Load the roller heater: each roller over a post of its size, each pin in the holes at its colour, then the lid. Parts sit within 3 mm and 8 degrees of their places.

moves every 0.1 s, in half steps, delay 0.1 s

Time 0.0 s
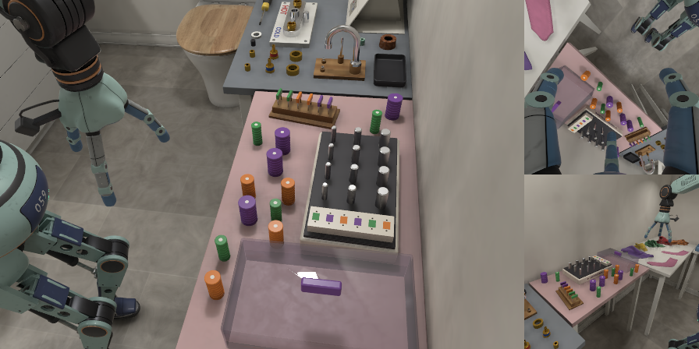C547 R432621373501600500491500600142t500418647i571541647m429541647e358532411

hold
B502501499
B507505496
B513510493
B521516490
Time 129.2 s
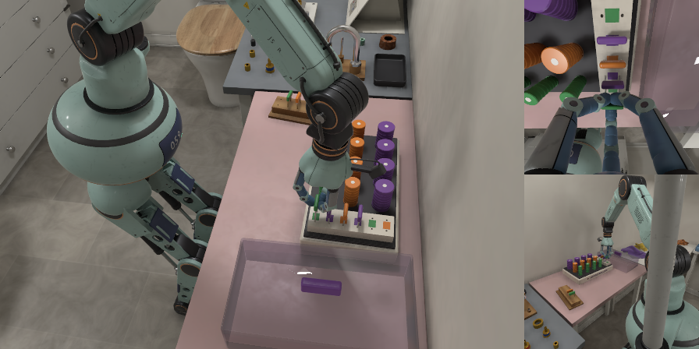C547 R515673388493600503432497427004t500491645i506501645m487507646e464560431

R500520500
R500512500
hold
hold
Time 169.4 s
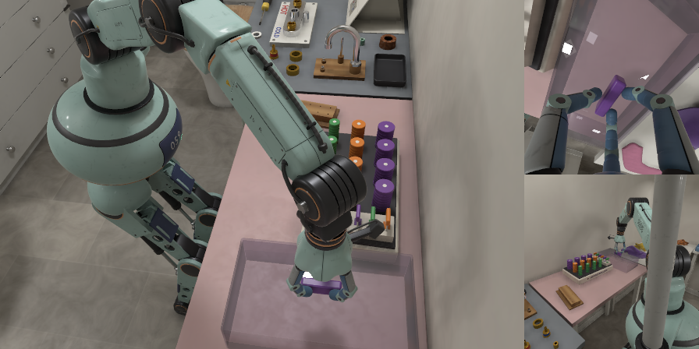C547 R512675344500600500484500401031t500477646i521512646m480512647e462580408

R500510500t500501499i498498498m503498498
Rt500504496i494495495m507494494
Rt500509494i489492492m513491491
Rm511491493
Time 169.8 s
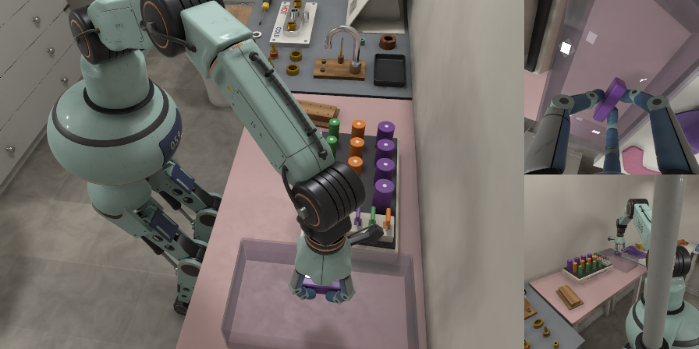C547 R512677344500600500484500401023t500480646i516511645m484511646e462582407

Rt500511496i491492496m508492496
Rt500512495i495492497m505492497
Ri497492497m504491497
R500486502i497491497
R500462502
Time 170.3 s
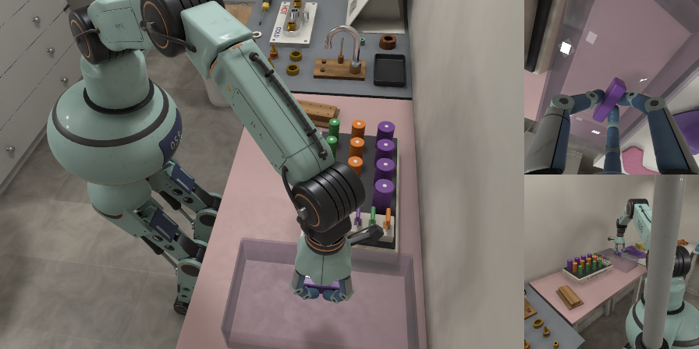C547 R512677344500600500484500401016t500480645i511509643m489509644e462582407

R500436500t500513494i497491497m504490497
R499416504500498500500t500512495i492494495m508493495
R501406508500496500500
R500400512500492500500
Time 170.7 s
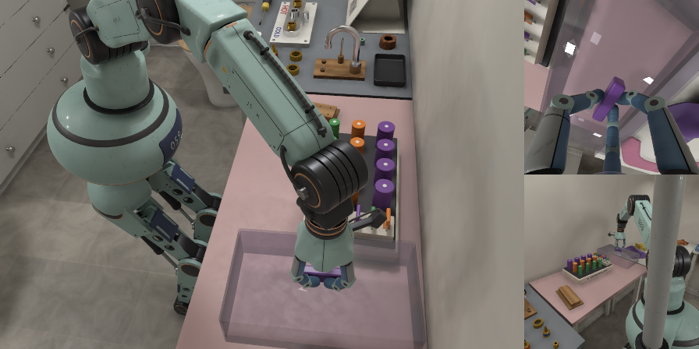C547 R512668344500600500484500401016t500480646i511508644m490509644e460576410

R500406522502486502500i495493496m506492495
R502416537502480502500
R504442549502472500500
R504468560502466500500
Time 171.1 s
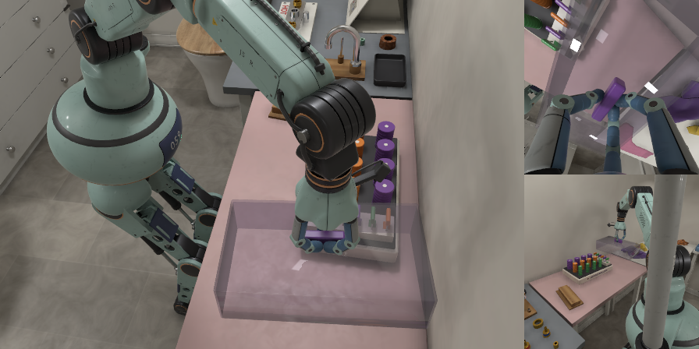C547 R512646349500600500495500400013t500479646i508509642m492508643e458567415

R505486566504462503500
R509494568504462503500
R511496565502462502500
R513498565502460500500
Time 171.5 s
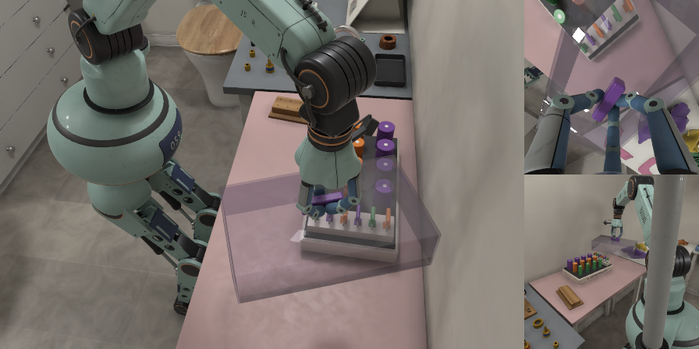C547 R513642363499600501522502402013t500479646i508508642m492508643e457558424

R516498563502462500500
R518498564502462500500
R520496564504462503500
R522496562504462503500
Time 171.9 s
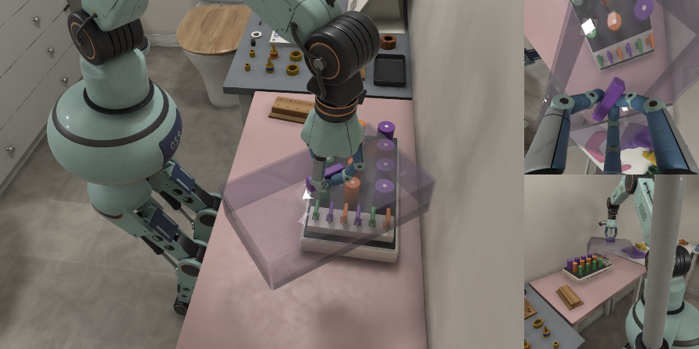C547 R517642377498600501550502413013t500479646i508508642m492508642e457552432

R526498561502462500500
R531498558502464500500
R533496556502464502500
R535496557502462502500
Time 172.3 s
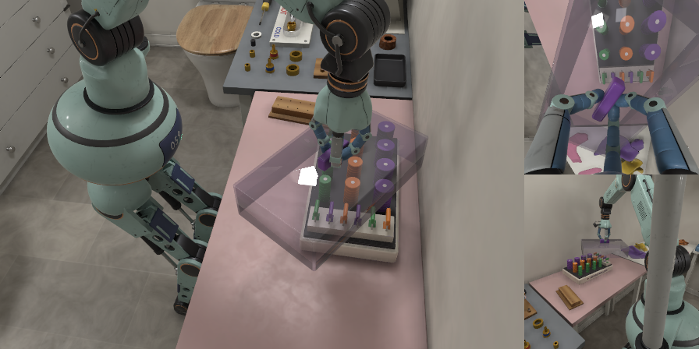C547 R522642391496600502572504431013t500479646i508508642m492508642e458551438

R537498557504462501500
R537498555504462501500
R538498553502462500500
R535498548502466500500
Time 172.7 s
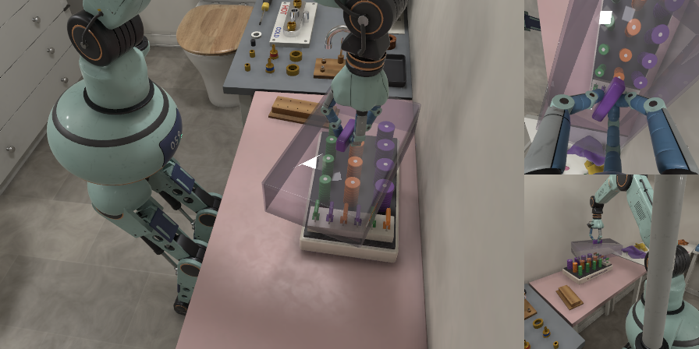C547 R530642403494600502589506455013t500479646i508508642m493508642e462551443

R530502541502470500500
R523506532502478500500
R515506521502486500500
R507502507
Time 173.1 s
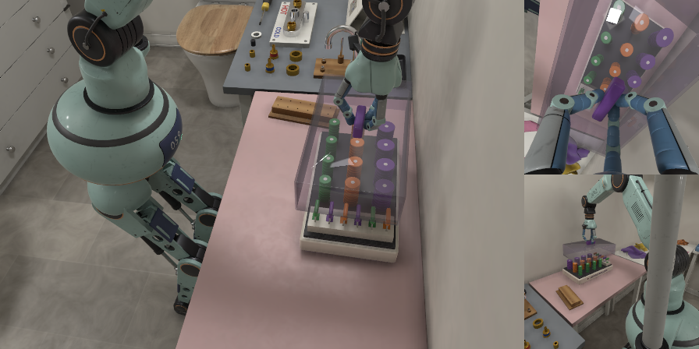C547 R537642413494600501597506476013t500479646i508508642m493508642e466553446

R502500500500498500500
R498498500
hold
hold
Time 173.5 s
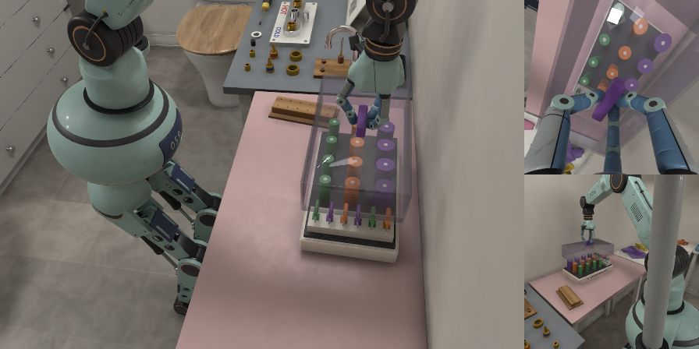C547 R538643414494600501598507479013t500479646i508508642m493508642e466554446

R500498500
hold
hold
R500522500
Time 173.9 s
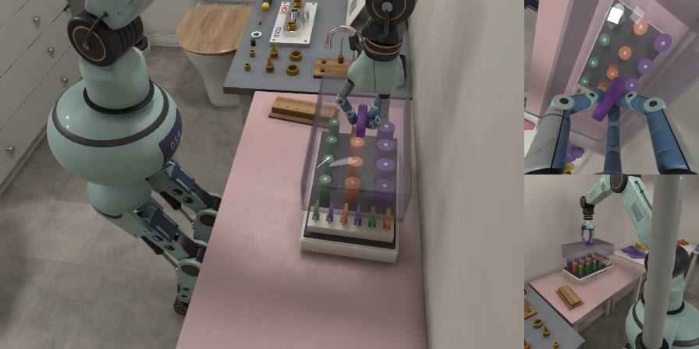C547 R538643414494600501598507479013t500479646i508508642m493508642e466554446

R502546500498502500500
R502558500
R502562500
R500560500
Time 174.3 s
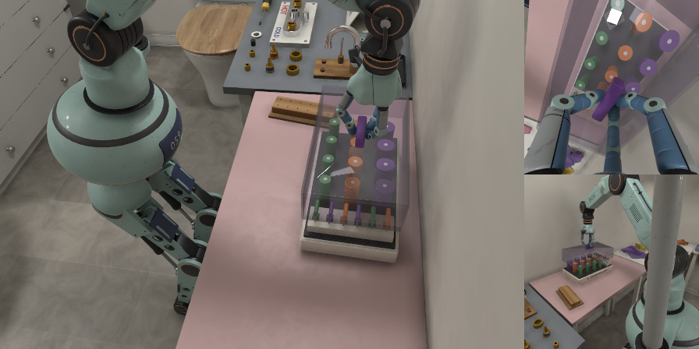C547 R538652414494600500597506478013t500479646i508508642m493508642e469556446

R500552500
R500528502
R500508502
hold
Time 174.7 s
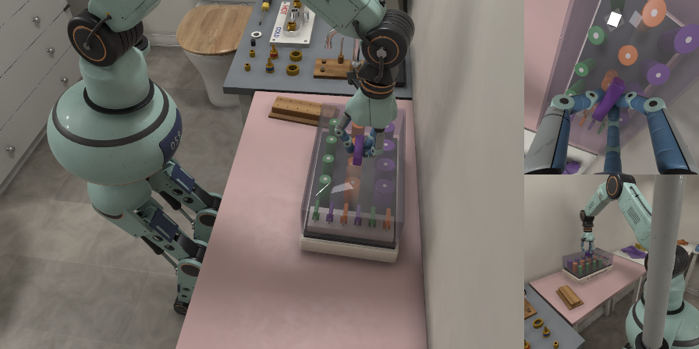C547 R538663414493600501597506478013t500479646i508508642m493508642e472560444

hold
hold
hold
hold
R498502500500500502500
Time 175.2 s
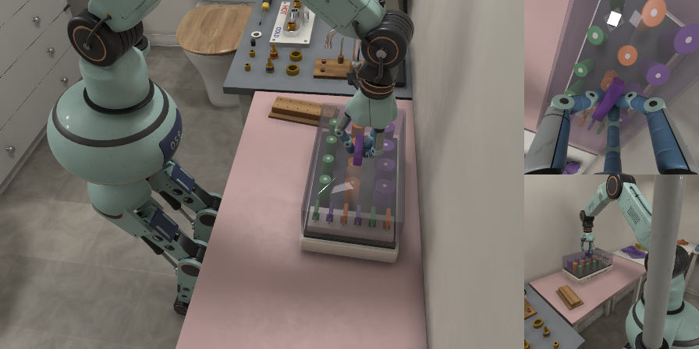C547 R538663414494600500597506478013t500479646i508508642m493508642e472560444

R498506498
R500508498500498502500
R500510500
R500512502
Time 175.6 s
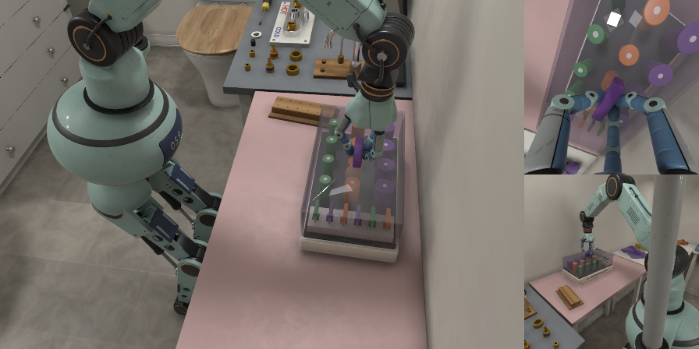C547 R538665413493600500597507479013t500479646i508508642m493508642e472561444

R500512500
R500506500
hold
hold
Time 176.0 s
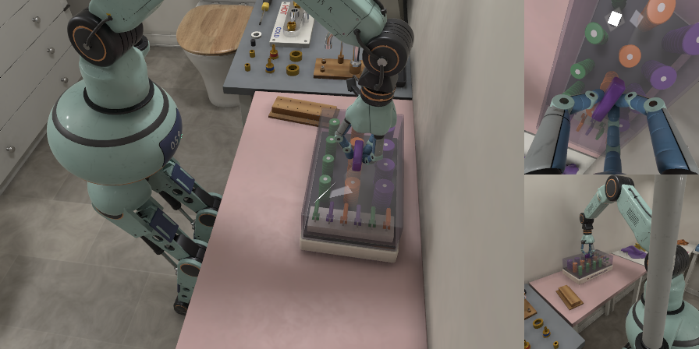C547 R538667413492600500598507479013t500479646i508508642m493508642e473562444

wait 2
R500502500t500506497i498497498m502496498
Rt500499500i499500500m501500500
Rt500498500i502501500m498501500
Rt500496500i504502500m496502500
Rt500493500i511504502m488505502
Rt500493500i514505503m484505503
Rt500497500i512504503m488504503
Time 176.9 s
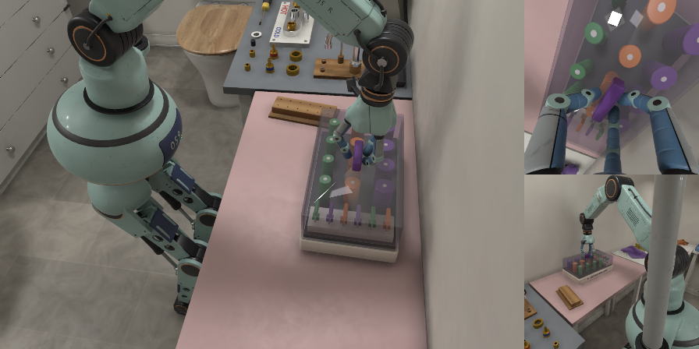C547 R538667413492600500598508479027t500473646i514511643m486512643e473562444

R500490500t500494500i512505503m488505502
R500462500499500496500t500484500i518509502m482509502
R492436501499500494500
R471428505501500494500
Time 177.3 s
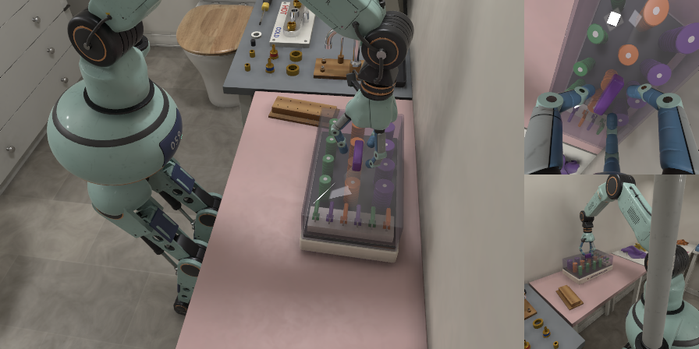C547 R538662413494600500598505479060t500460647i532519647m468519647e472560444

R454432511501500494500
R445440511501500494500i502501500
R450458508501500496500
R473478504
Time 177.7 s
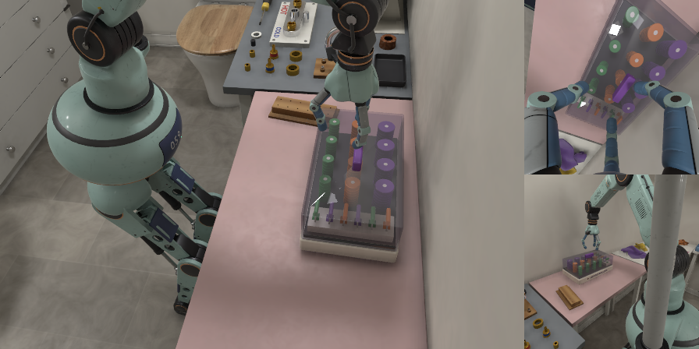C547 R528648415500600500598500479074t500455646i539522646m461523647e460548448

R491492503500500500500
hold
hold
hold
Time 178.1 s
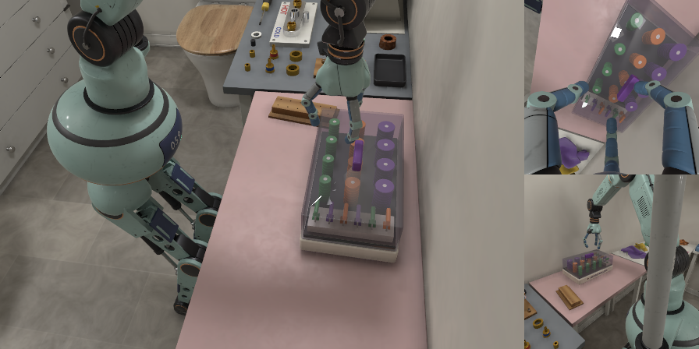C547 R526646416500600500598500479074t500455646i539523646m461523647e456544450

hold
hold
hold
hold
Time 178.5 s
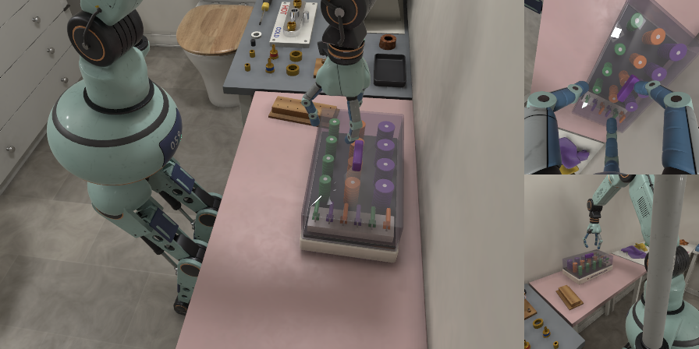C547 R526646416500600500598500479074t500455646i539523646m461523647e456545450

hold
hold
hold
hold
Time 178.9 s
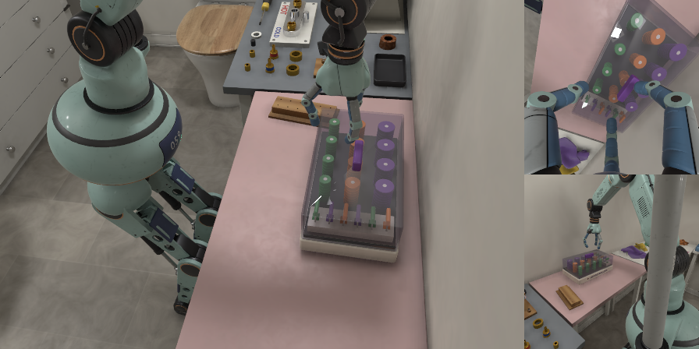C547 R526646416500600500598500479074t500455646i539523646m461523647e456545450

done
